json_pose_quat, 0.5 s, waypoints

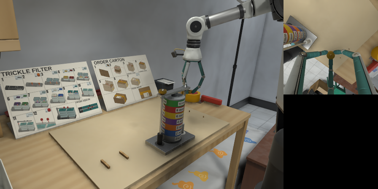R 275 -511 996, 0 0 -100, -34 -94 0, 23, tips 0 -18 198, 15 8 199, -16 10 199. Base. Camera 204 441 1301, 29 -90 -33, -95 -31 2
{"arm": {"position": [0.275, -0.511, 0.996], "rotation": [0.000, 0.985, -0.171, 0.000], "gripper": 0.023, "thumb": [0.000, -0.018, 0.198], "index": [0.015, 0.008, 0.199], "middle": [-0.016, 0.010, 0.199]}, "base": [0.000, 0.000, 0.000]}

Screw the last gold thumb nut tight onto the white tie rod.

{"arm": {"position": [0.270, -0.416, 1.093], "rotation": [-0.002, 1.000, -0.028, -0.003], "gripper": 0.008, "thumb": [0.000, -0.007, 0.195], "index": [-0.003, 0.000, 0.192], "middle": [0.003, -0.001, 0.192]}}
